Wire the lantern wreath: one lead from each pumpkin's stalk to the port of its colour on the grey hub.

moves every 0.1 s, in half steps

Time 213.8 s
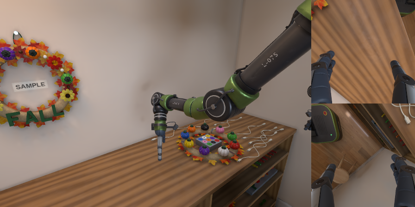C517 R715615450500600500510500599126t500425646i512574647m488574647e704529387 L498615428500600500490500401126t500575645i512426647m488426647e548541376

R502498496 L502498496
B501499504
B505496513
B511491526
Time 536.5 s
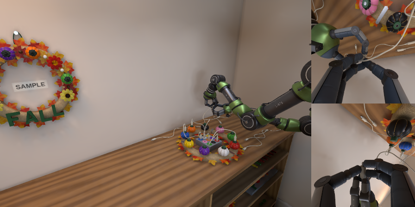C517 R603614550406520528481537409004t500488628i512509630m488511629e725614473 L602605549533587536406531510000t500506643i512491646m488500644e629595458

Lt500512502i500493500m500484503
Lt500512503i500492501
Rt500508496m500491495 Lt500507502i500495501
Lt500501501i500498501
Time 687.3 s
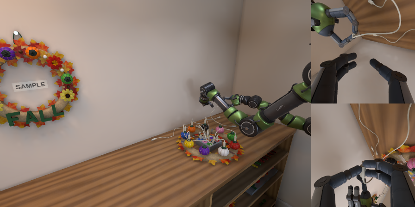C517 R624612561422553534512565425004t500489628i512509629m488510630e732616473 L604599558561541568432571518030t500524646i512477647m488477647e623599450

R470534505 L557536519
R484518502498492506500
hold
L504500500
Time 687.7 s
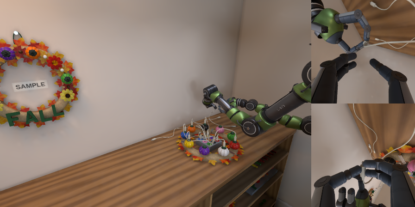C517 R620617562418551527515564425004t500489628i512509629m488510630e731615475 L611604560563541566433572519030t500524646i512477647m488477647e626600450

hold
hold
hold
hold
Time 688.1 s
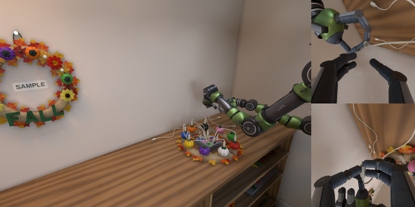C517 R620617562418550527515564425004t500489628i512509629m488510630e730615475 L611604561563541566433572519030t500524646i512477647m488477647e626600450

L516516487496504505500t500496500i500504500m500504500
L530534480494508508500t500494498i500505499m500505499
L534538482492508508500t500497500i500503500m500503500
L527528487495506507500t500493498i500506499m500506499
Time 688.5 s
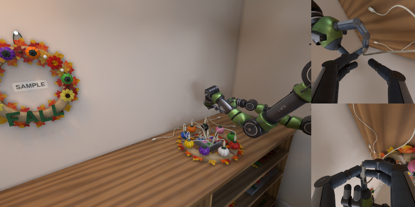C517 R620617562418550527515564425004t500489628i512509629m488510630e730615475 L614608559564545563432570519022t500520645i512480646m488481646e628601449

Lt500485494i500512496m500512496
R501498498 L506506496t500501501i500500501m500499500
Li500496501
hold
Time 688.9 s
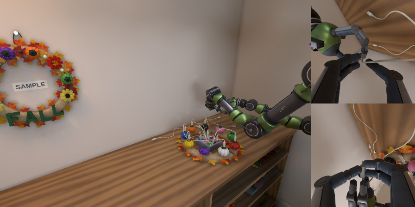C517 R620617562418550527515564425004t500489628i512509629m488510630e730615475 L615610558564546562431570519015t500516644i512484646m488484645e629602448

Lm500497501
hold
Lt500496500i500504500m500503500
L503498499t500495500m500504500
Lt500495500i500504500m500504500
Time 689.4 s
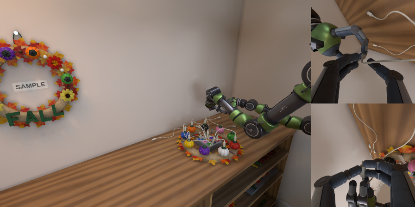C517 R620617562418550527515564425004t500489628i512509629m488510630e730615475 L615610558564546562431570519016t500517646i512484646m488483646e629602448

L503498499498502499500t500495500i500504500m500504500
Lt500495500i500504500m500504500
Lt500495500i500504500m500504500
Lt500495500i500505500m500504500
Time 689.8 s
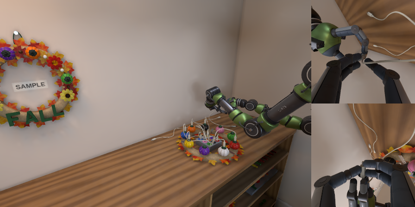C517 R620617562418550527515564425004t500489628i512509629m488510630e730615475 L616610558564547561431570519006t500511646i512488646m488488646e629602448

Lt500495500i500505500m500504500
Lt500496500i500505500m500504500
Li500499500m500505500
Lm500505500
Lt500494498i500506498m500503499
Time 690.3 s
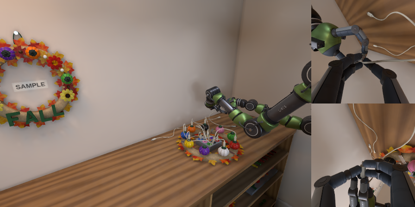C517 R620617562418550527515564425004t500489628i512509629m488510630e730615475 L615610558564547561431570519000t500507646i512489647m488494647e629602449

Lt500484492i500515494m500509495
Lt500481488i500518492m500511493
Lt500486493i500514495m500507497
Lt500486492i500515494m500506497
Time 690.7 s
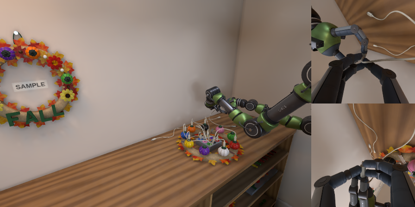C517 R620617561418550527515564425004t500489628i512509629m488510630e731615475 L615610558564547561431570519000t500505645i512490647m488497644e629602449

Lt500483491i500517493m500508497
Rt500505498i500496499m500493496 Lt500481489i500519491m500510495
Rt500502499i500498499m500497498 Lt500478487i500521490m500512494
Rt500499500i500501500m500501500 L503500499500500500500t500476485i500523489m500513493
Rt500498500i500502500m500502500 Lt500475484i500524488m500513492
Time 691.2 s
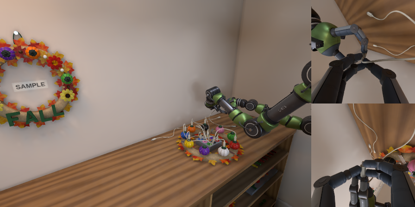C517 R620617561418550527515564425006t500488628i512510629m488512630e731615475 L615610558564547561431570519000t500504645i512491647m488500644e629602448

Rt500497500i500504500m500503500
Rt500495500i500504500m500504499 L503498497
Rt500495501i500507501m500505500 Lt500484490i500512494m500511494
Rt500496501i500506501 Lt500482488i500513493m500513493
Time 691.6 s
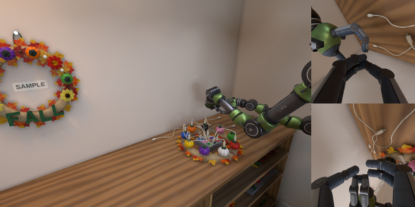C517 R620617562418550527515564425016t500483628i512515630m488517630e730615475 L616610558564547561431570519000t500498642i512500644m488499643e629602448

Rt500497501i500505501m500503501
hold
hold
hold
R506498496 Lt500487492i500510495m500510495
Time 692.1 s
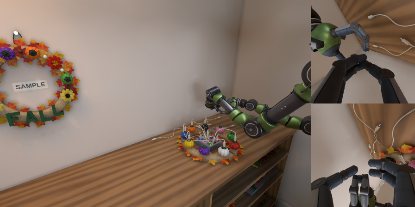C517 R620617562418550527515564425021t500480629i512519630m488518631e730615475 L616610558564547561431570519000t500498642i512500644m488499643e629602448

R530492491 Lt500493496i500504498m500504498
R557488483501500498500 L498498495499500502500t500499499i500499500m500499500
R574490468498498490500 L484494472496502509500t500505502i500495502m500495502
R574498457494498478500 L469490444493504517500m500496502
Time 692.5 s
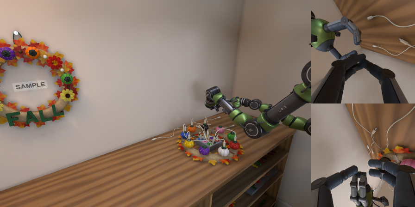C517 R626616560419552527516564425021t500480629i512519630m488518631e735616471 L615610557564548560430569519000t500500642i512498645m488496644e629602448

R560506454492496468500 L454490414487506525500t500504501i500496502m500496502
R546512456490496461500 L445492397482506532500t500504501
R534516460490496457500 L441496387476504536500
R526518463489496454500 L439498381474502537500t500504501i500496501
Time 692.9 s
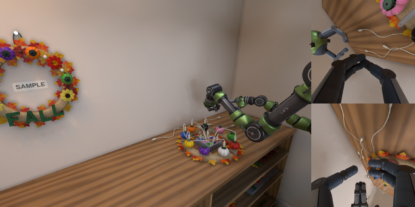C517 R635618552431569522531555422021t500480629i512519630m488518631e738617468 L606609541555564553420558514000t500502642i512497645m488495645e628604444

R521520465489496454500 L440502380469500537500i500495501m500496502
R516520468487496453500 L442506379468498536500t500504501
R513522469487496453500 L443508381464496535500
R513524469487496453500 L443512381462494534500t500504501
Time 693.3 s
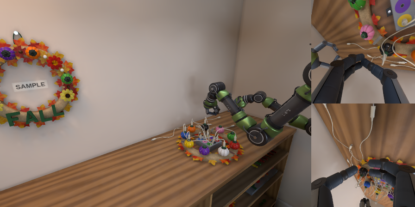C517 R638622547450585516544540420021t500480629i512519630m488518631e734616471 L596611522541582541410543504000t500504643i512494646m488492646e628606439

R510528470489496454500 L441516380460492533500m500500499
R510530470489498454500 L441522380461490531500t500492495i500506497m500508496
R508532471489498454500 L444528379461490527500t500482490i500515493m500515493
R506534470488496456500 L445534382464490524500t500478487i500518491m500518491
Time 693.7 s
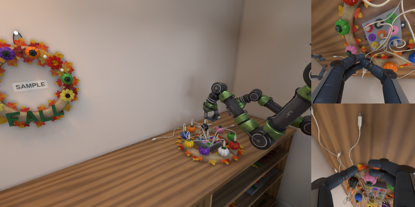C517 R640627543473596510553523419021t500480629i512519630m488518631e728615474 L587614503525594525404528492000t500500640i512496644m488496644e630609435

R505540472488496456500 L447546387471492518500t500507504i500498502m500499502
R503546473489496459500 L452556398478494512500t500512504i500494502m500495502
R504560476492498466500 L460568419t500510503i500496502m500497502
R503566477495498476500 L471570440492498503500t500505501m500498500
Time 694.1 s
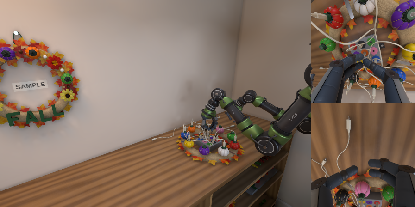C517 R641635538494600504558507419021t500480629i512519630m488518631e722613477 L579624487518597515403520486000t500509644i512492646m488493646e632612427

R504552484 L485554463t500491496i500507497m500507497
R503530493 L495532481t500481490i500516492m500515492
R503512497499500497500 Lt500478487i500518490m500518491
Lt500485491i500513493m500513493
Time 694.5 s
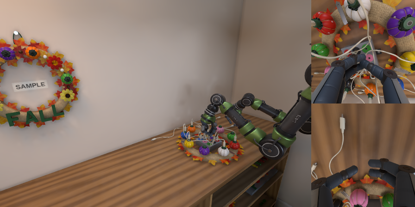C517 R642641537498600503559504419021t500480629i512519630m488518631e722613476 L578629484518597514403520486000t500500640i512498644m488498644e634613422

Lt500509505i500496503m500496503
Lt500508505m500496503
Lt500515505i500487503m500487503
Lt500520502i500481501m500481501
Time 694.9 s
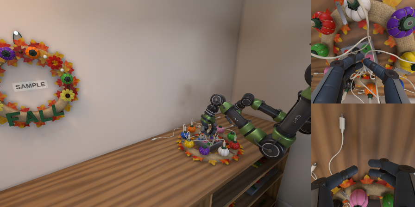C517 R641641537498600503559503419021t500480629i512519630m488518631e722613476 L577629484518597513403520486004t500512645i512490647m488491647e634614422

Lt500517500i500483500m500482500
Lt500510500m500489500
hold
hold
hold
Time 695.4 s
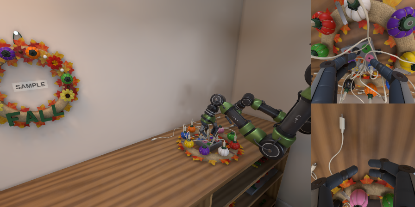C517 R642641537498600503559503419021t500480629i512519630m488518631e722613476 L578629484518597513403520486031t500525646i512476647m488477647e634614422

hold
Lt500499501i500501500m500501500
hold
Lt500499500
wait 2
R507484509 L498464499
R515472521500502500500 L497428501
R525468539500506500500 L495394507503504508500
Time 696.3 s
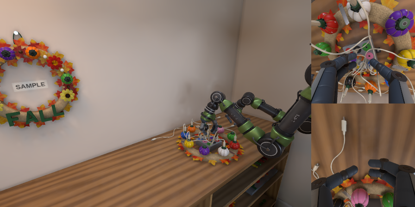C517 R643639539498600503558503419021t500480629i512519630m488518631e721613476 L577623484518597514403520486030t500524645i512477647m488478647e633613424

R533472551500512500500 L495378513506510516500
R537482561500516500500 L496374524510520524500
R540490564500518500500 L496380535512528529500m500499500
R541498567500518500500 L499400539513532531500
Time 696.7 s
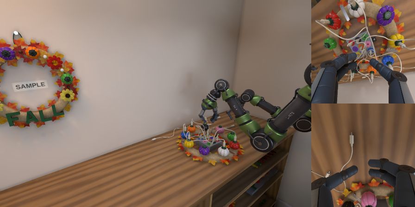C517 R648636548498600503551503414021t500480629i512519630m488518631e721612480 L576605488507598517400508497030t500524645i512477647m488477647e628610431

R541504567502518501500 L499426539511532535500
R540510564502518501500 L500452537513530536500
R536516558502518501500 L501472533513528536500
R531526550500514500500 L501494529512524533500
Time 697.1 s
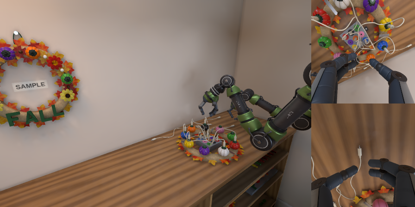C517 R654638558498600503543503410021t500480629i512519630m488518631e721611484 L575597494492597523402489513030t500524645i512477647m488477647e630609433

R525532539500510500500 L501510524510520528500
R516526524 L502514516507514520500
hold
hold
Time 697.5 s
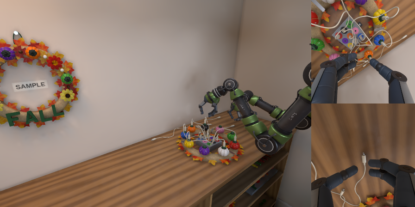C517 R656642563498600503540503408021t500480629i512519630m488518631e722611485 L575599497484595528405478520030t500524645i512477647m488477647e634612429

hold
hold
hold
R501528498
R501556498
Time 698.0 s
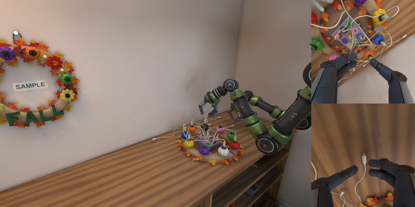C517 R656643563498600503540503408021t500480629i512519630m488518631e722611485 L575599497483595528405477520030t500524645i512477647m488477647e634612428

R503576499
R503578499
R503566499
R501550498
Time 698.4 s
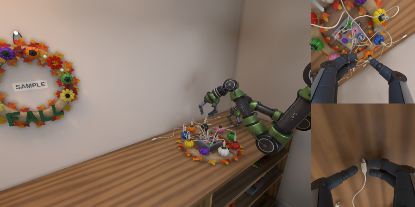C517 R656654563499600503540503408021t500480629i512519630m488518631e723612483 L575599497483595528405477520030t500524645i512477647m488477647e634612428

R501530498
hold
Rt500499501
hold
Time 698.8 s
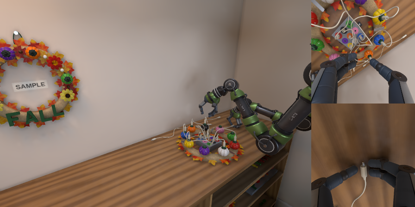C517 R656657563498600503540504408021t500481629i512519630m488518630e724612483 L575599497483595528405477520030t500524645i512477647m488477647e634612428

Rm500501501
hold
Rt500503501i500497501m500497501
Rt500504501i500496501m500496501
Ri500496500m500495500
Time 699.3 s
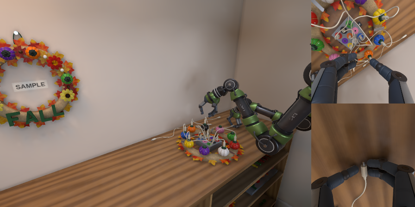C517 R656657563498600503540504408016t500483629i512516630m488516631e724612483 L575599497483595528405477520030t500524645i512477647m488477647e634612428

Rt500504500i500495500m500495500
Rt500504500i500495500m500495500
Rm500495500
Rt500499501i500496501m500500501
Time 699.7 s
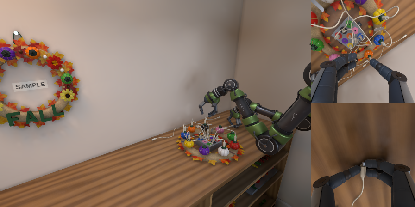C517 R656657563498600504540504408008t500486629i512512630m488512630e724612483 L575599497483595528405477520030t500524645i512477647m488477647e634612428

Rt500499500i500500501
Rt500504499i500498499m500498499
Rt500508496i500496497m500495497
Rt500511494i500494496m500493496
Rt500509495
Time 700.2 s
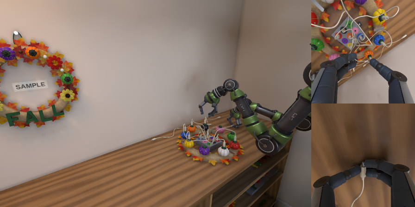C517 R656658563498600503540504408006t500488628i512510629m488511629e724612483 L575599497483595528405477520030t500524645i512477647m488477647e634612428

Ri500494497m500492497
hold
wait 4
R506492500
R512482503
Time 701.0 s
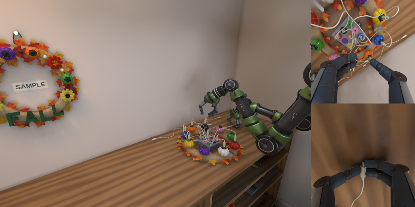C517 R656657563498600503540503408005t500488627i512510629m488511630e724612483 L575599497483595528405477520030t500524645i512477647m488477647e634612428

R525472513
R540466523 L503498499
R558470533
R571476543
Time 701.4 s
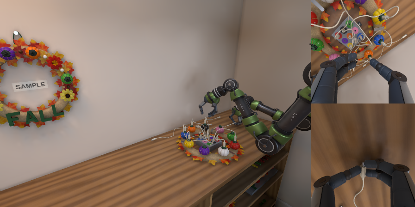C517 R662653567498600503540503408005t500488627i512510629m488511630e725612484 L575599497483595528405477520030t500524645i512477647m488477647e634612428

R582484547
R588488549
R590488548
R582488543503502499500
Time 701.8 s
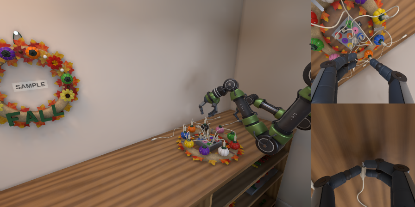C517 R675651575498600503540503408005t500488627i512510629m488511630e729612485 L575599497483595528405477520030t500524645i512477647m488477647e635612428

R558490528
R532494516
R513498505500502500500
hold
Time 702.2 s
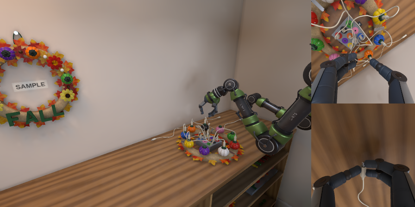C517 R681650578499600504539504408005t500488627i512510629m488511630e731613486 L575599497483595528405477520030t500524645i512477647m488477647e635612428

hold
R501498498
hold
Rm500492495
R501494498 L502498501501498498500
R499472497 L503498508502496494500
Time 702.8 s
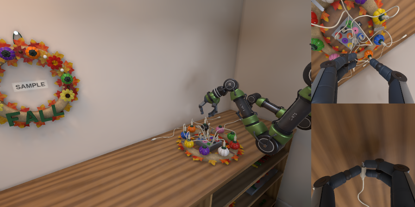C517 R681650578499600503539504408005t500488627i512510629m488511630e731612486 L575599497483595528405477520030t500524645i512477647m488477647e634612428

R497446497499502502500 L505498519507494488500
R495416496498504504500 L507498529510490482500
R494396493498506506500 L509496536511488479500
R492378492497506507500 L508494542513486475500
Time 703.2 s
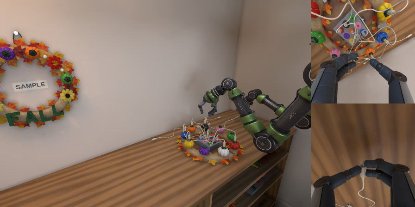C517 R680640577497600503537504407005t500488627i512510629m488511630e730612488 L576599501489594531402484515030t500524645i512477647m488477647e632610431

R492368492497506507500 L511496546513486473500
R490358492496504509500 L512494548514486471500
R490354492497502512500 L512496550514486471500
R489350491498500514500 L512494550517484470500
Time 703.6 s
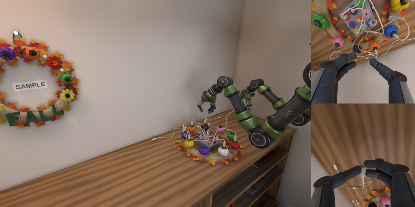C517 R678619576492600502535504406005t500488627i512510629m488511630e726608495 L577598509501593538400498507030t500524645i512477647m488477647e629608437

R489350491497496518500 L512494550517484470500
R489350491498490521500 L513496551517484470500
R489350489499486523500 L513496553515484469500
R489350489501484529500 L513496553515484469500
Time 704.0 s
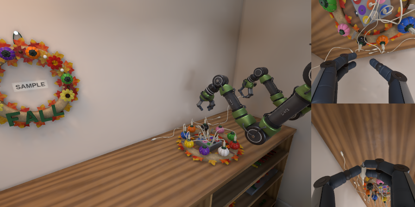C517 R676595575482598500537507408005t500488627i512510629m488511630e722602504 L579598518512588546401514499030t500524645i512477647m488477647e626605440

R491348490501482533500 L513496553515484469500
R492348488504480538500 L513494551517484470500
R495350487505478541500 L513496551517484470500
R498350484507476540500 L513494551517484470500
